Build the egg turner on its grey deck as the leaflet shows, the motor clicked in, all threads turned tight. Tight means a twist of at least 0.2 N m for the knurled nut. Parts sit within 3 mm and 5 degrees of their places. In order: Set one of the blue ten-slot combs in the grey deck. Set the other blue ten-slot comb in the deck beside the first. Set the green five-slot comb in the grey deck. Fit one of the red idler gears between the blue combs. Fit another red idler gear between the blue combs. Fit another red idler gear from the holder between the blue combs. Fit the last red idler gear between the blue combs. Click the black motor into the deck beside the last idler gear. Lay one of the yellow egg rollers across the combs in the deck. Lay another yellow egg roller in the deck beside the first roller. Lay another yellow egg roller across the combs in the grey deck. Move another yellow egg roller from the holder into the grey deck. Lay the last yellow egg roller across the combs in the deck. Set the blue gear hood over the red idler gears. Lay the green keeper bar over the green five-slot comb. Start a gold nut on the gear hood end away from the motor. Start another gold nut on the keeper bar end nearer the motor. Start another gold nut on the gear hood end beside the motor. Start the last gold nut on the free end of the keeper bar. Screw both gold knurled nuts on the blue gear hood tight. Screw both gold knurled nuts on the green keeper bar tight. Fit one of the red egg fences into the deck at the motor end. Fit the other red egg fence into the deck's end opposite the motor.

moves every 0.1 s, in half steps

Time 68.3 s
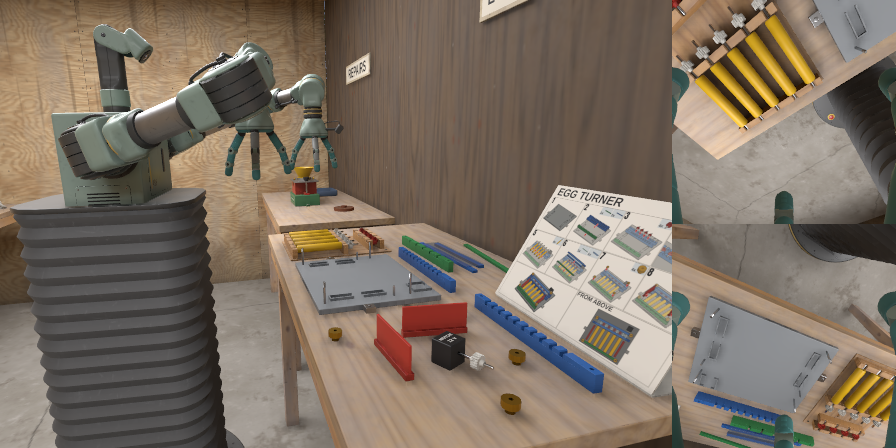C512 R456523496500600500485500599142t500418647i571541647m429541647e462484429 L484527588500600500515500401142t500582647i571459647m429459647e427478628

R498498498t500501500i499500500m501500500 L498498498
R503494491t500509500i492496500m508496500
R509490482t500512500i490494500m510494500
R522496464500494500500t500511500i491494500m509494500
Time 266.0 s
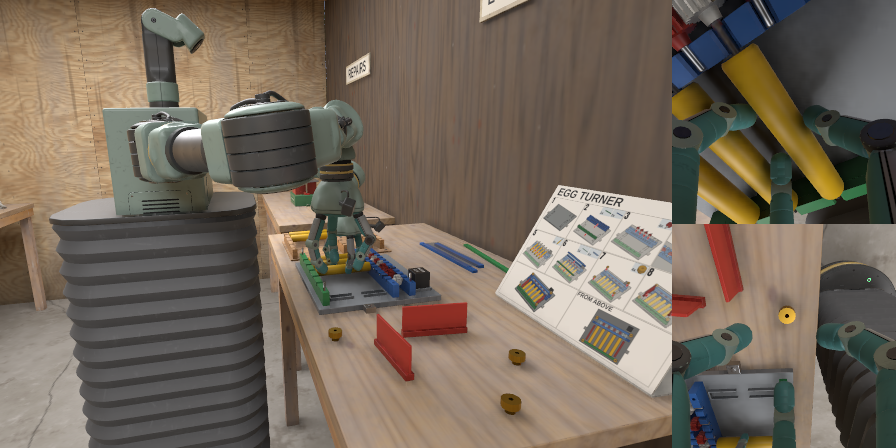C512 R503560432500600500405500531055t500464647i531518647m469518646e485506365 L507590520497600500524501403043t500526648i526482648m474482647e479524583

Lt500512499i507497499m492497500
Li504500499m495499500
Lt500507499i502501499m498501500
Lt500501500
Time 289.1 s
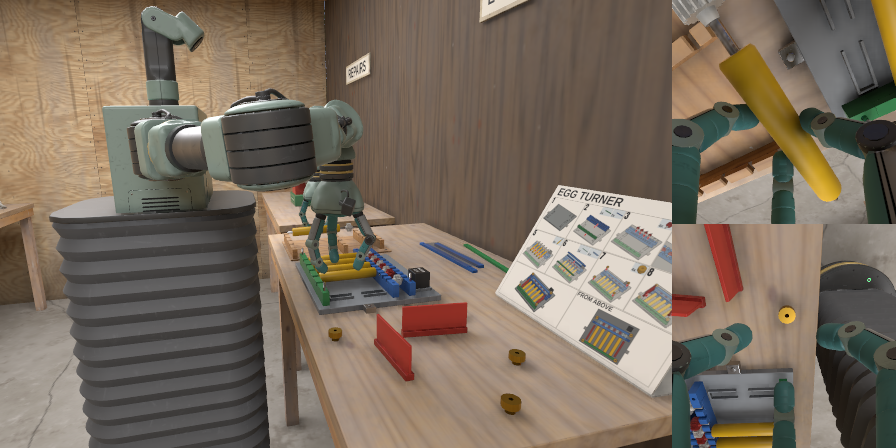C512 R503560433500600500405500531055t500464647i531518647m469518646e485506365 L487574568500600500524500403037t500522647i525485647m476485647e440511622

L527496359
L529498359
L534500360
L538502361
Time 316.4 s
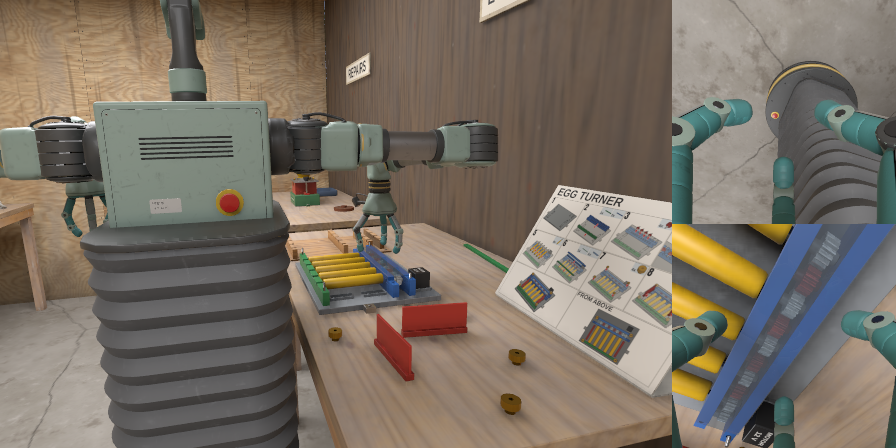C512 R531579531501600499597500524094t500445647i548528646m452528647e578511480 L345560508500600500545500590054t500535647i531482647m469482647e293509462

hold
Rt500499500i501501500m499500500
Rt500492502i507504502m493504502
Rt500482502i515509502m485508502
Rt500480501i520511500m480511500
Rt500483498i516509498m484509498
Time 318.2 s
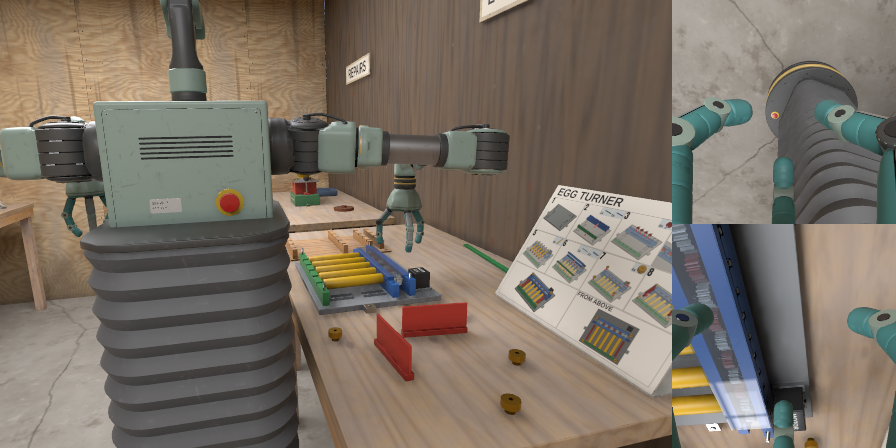C512 R549578531497600499588502452105t500436647i551529647m449529647e579514467 L345559508500600500545500590054t500535647i531482647m469482647e293509462

R610552502500616502500t500508500i490494500m510494500e499526460
R610550502502616502500t500508499i490494499m510494500e498528464
R612548500502616502500t500509499i490494495m510494496e497530470
R612546502504616501500t500509500i490494491m510494492e496532476
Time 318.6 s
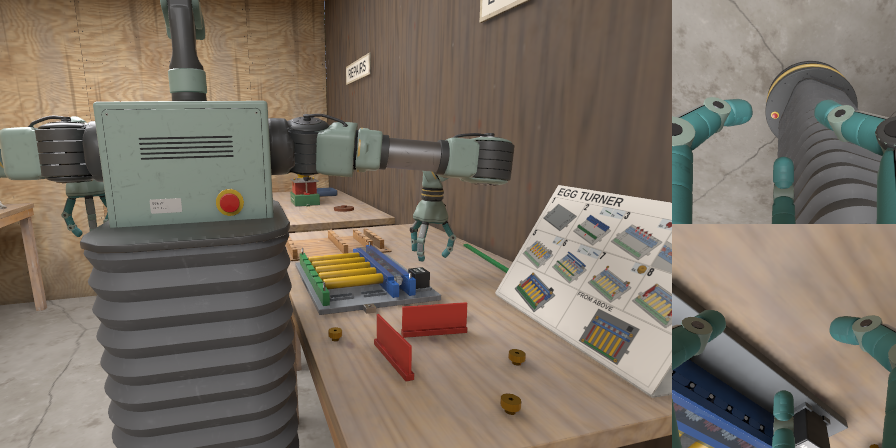C512 R567586531495600502541504409081t500445646i539522645m461522646e579519461 L345560509500600500545500590054t500535647i531482647m469482647e293509462

R614542502504616501500t500509500i488493487m511494488e495534483
R614536502504616501500t500511497i489494490m510494489e494534491
R616528499504616501500t500512492i491495494m510495493e495528497
R616518499504616499500t500512490i497498498m503498497e494526503
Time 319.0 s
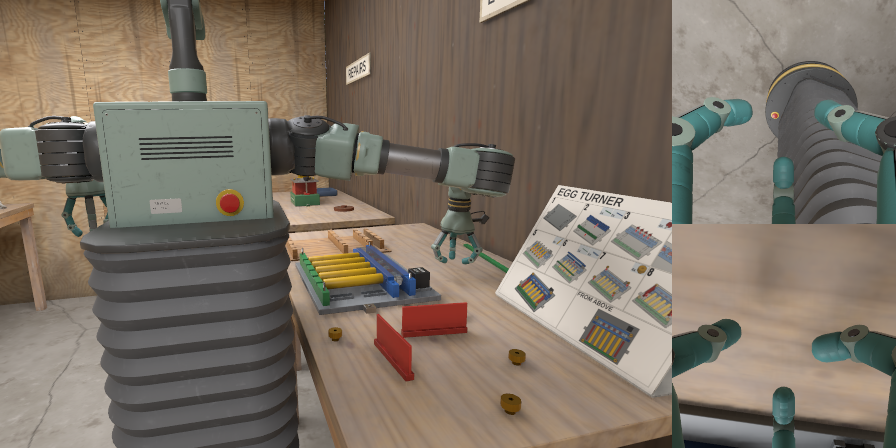C512 R586593532496600507477506403051t500458643i525515633m474515633e578524459 L345559509500600500545500590054t500535647i531482647m469482647e293509462

R618508499504616499500t500512489i497498500m503498499e496520513
R618498501506616497500t500510493m502499500e498514521
R618492499506616497500t500508497i499500500m501500500e499508527
R614486500506614497500t500503502i490494495m510494495e500500536
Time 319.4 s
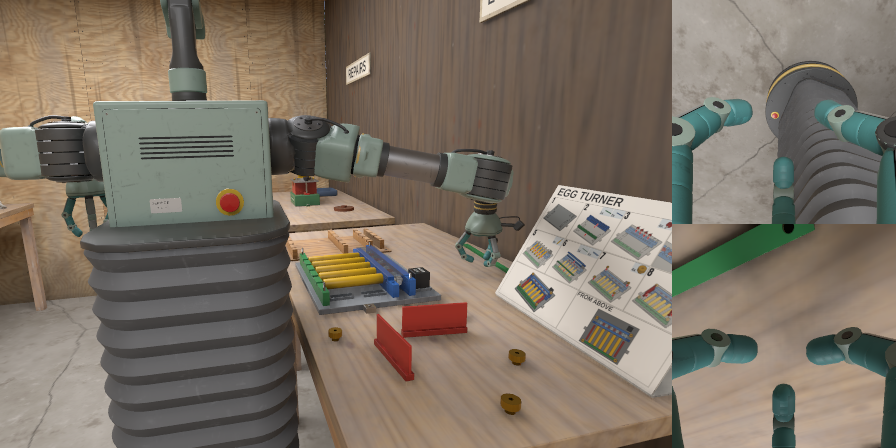C512 R605594532502600509422508437038t500472633i523513633m477514633e577527462 L345560508500600500545500590054t500535647i531482647m469482647e293509462

R602492500504604497500t500494503i499500500m501499500e500498543
R585498499502588498500t500498499i501501501e498496543
R555502498502560498500t500503497
R530500499
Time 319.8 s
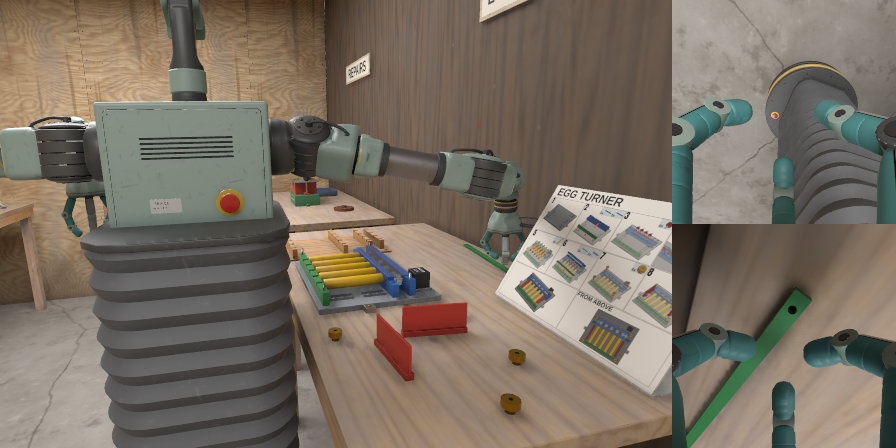C512 R620593532508599508402509485037t500470634i521513633m478512632e577526469 L345560509500600500545500590054t500535647i531482647m469482647e293509462

R510498498m499501500
R502498498500502498500
hold
hold
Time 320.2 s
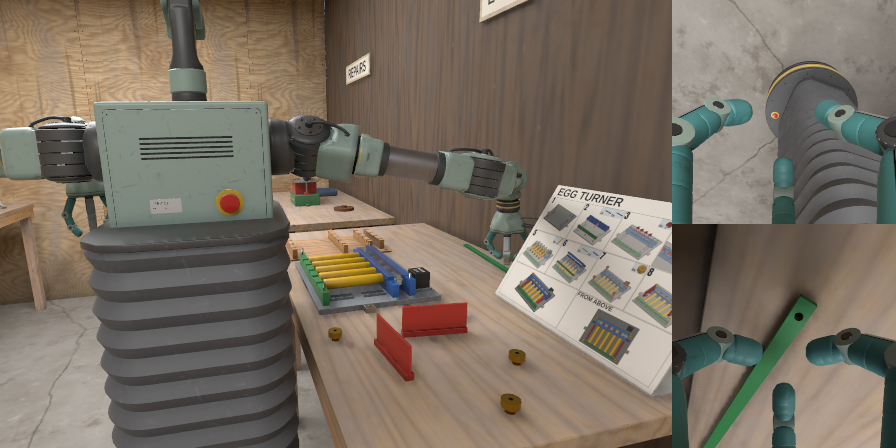C512 R621593532509599508401510490036t500474632i522513633m478513632e577526470 L345560508500600500545500590054t500535647i531482647m469482647e293509462

hold
R497512496
R497524496
R497536496
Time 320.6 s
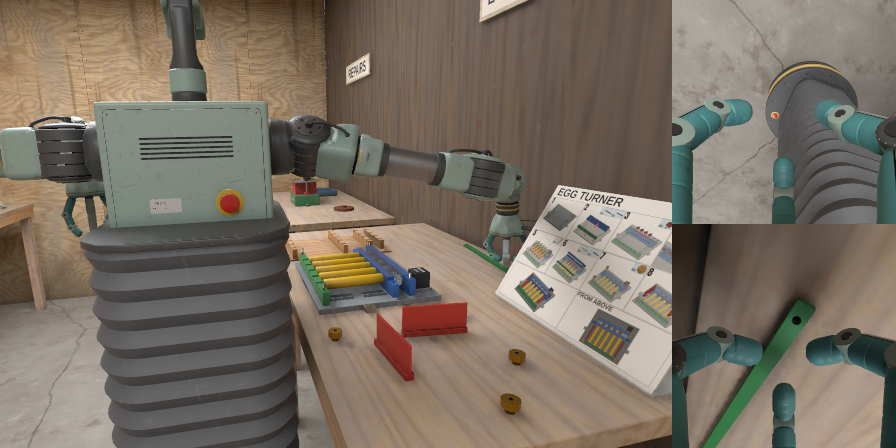C512 R621596532509599508401510489036t500474632i522513633m477513632e577527470 L345560508500600500545500590054t500535647i531482647m469482647e293509462

R498540498502500498500
R500536498
R498528498
R500516498
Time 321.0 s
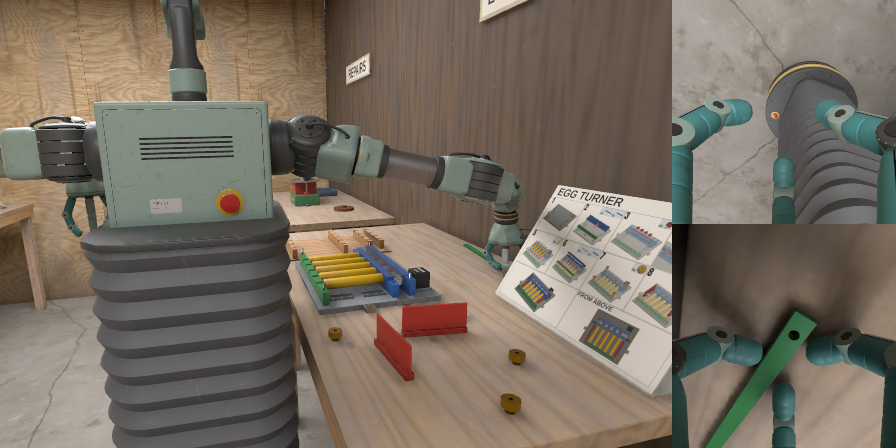C512 R621601532510599508401511489036t500474632i522513633m477513632e577529470 L345560509500600500545500590054t500535647i531482647m469482647e293509462

hold
hold
hold
Rt500504500i497498501m503498500
Rt500512500i490494501m510494500
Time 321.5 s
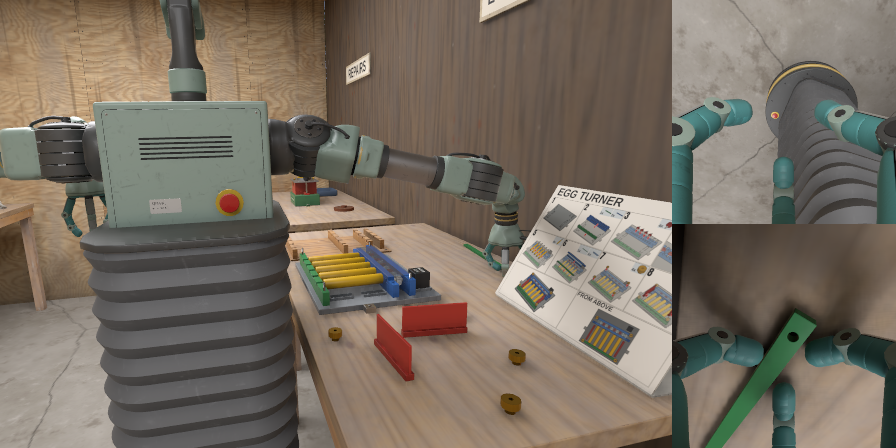C512 R621602532510599508401511489032t500476632i521512632m479512632e577529471 L345560508500600500545500590054t500535647i531482647m469482647e293509462

Rm510494500
Rt500502499i497498499m504498498
Rt500500497i499498497m502498496
Rm500498497
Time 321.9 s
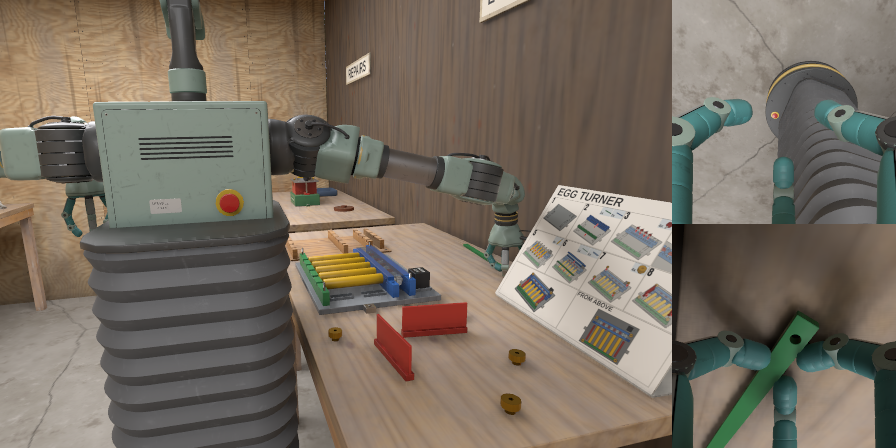C512 R621602532510599508401511489021t500480631i515510631m485509631e577529471 L345560508500600500545500590054t500535647i531482647m469482647e293509462

Rt500504499i497497499m502497499
Ri497497499m503497499
hold
hold
hold
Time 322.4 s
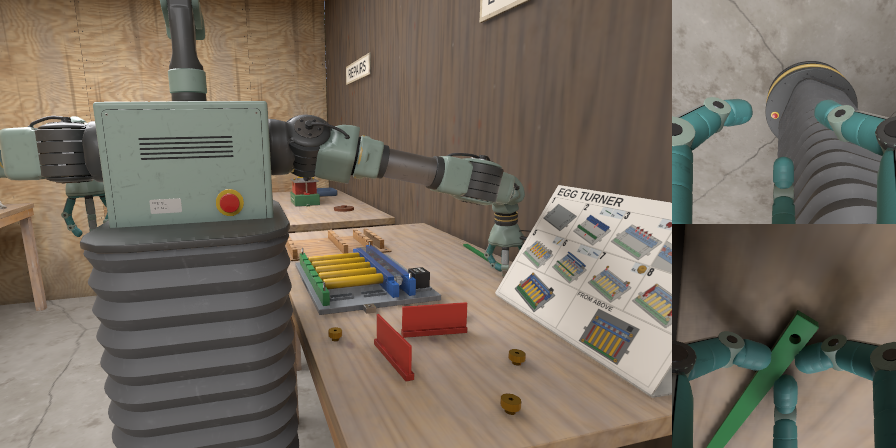C512 R621602532510599508401511489019t500481632i514509631m486509631e577529470 L345560508500600500545500590054t500535647i531482647m469482647e293509462

R498496490
R498492480
R498492466
R498494454e500512455
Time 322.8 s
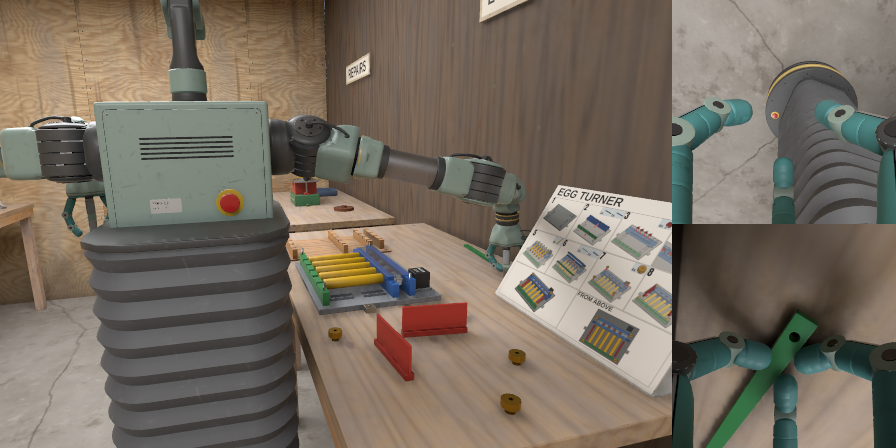C512 R621601529510599508401511489018t500481633i513509631m487509631e577529468 L345560509500600500545500590054t500535647i531482647m469482647e293509462

R498496442e498516443
R496498434t500505497i497497498m503497498e497516438
R497502438e495512440
R496506446t500506497i496496498m504496498e495510452
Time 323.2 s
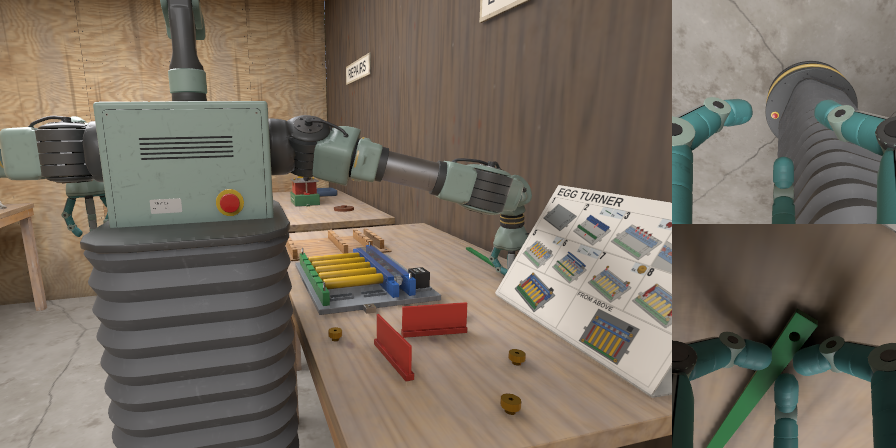C512 R620601520510599508401511489016t500482632i512509630m488509630e576532458 L345560508500600500545500590054t500535647i531482647m469482647e293509462

R498506464t500507496i496496497m504495497e497510472
R498506480i495495497m504495497e497504484
Rt500508496m504495496e499502496
Ri496494496m504494496
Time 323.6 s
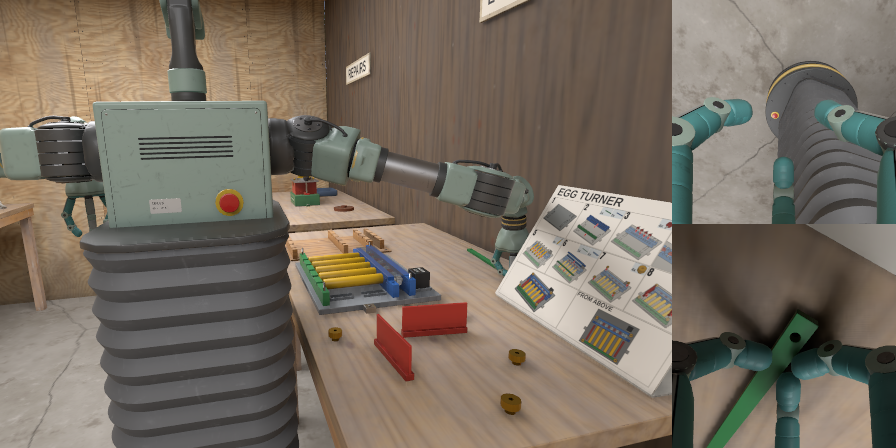C512 R620601517511599508401511489014t500482632i509509630m491509629e576532454 L345560508500600500545500590054t500535647i531482647m469482647e293509462

hold
Rt500509495i496493496m504493496
Rt500507496i497495497m501499499
Rt500501499i503498500m494503503
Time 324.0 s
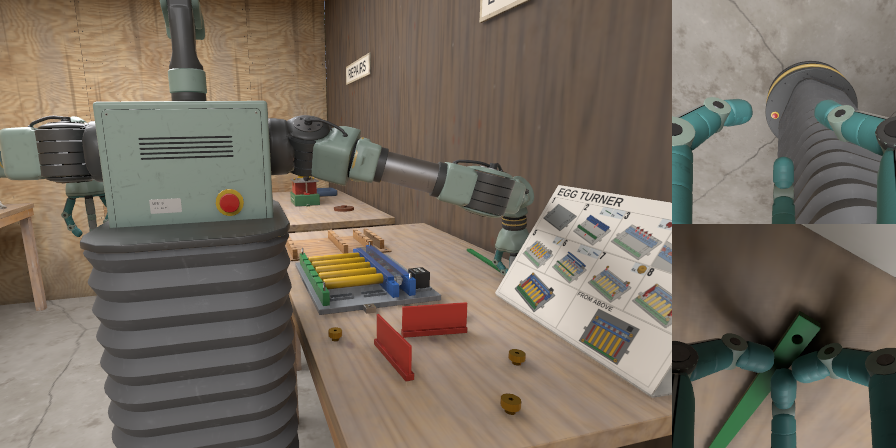C512 R620601516510599508401511489009t500483631i508511629m494503626e576532454 L345560508500600500545500590054t500535647i531482647m469482647e293509462

R500504498t500494501i511500503m487508506
Rt500492502i514502504m485509506
Rt500491502i513504504m487508505
Rt500495501i509503502m488507505
